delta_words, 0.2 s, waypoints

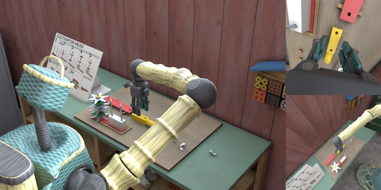R -46 1105 1595, 0 100 -1, 67 1 75, 47. Camera 1194, -2 54 84, 100 3 0

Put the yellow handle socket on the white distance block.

R down 5 tipaway 0
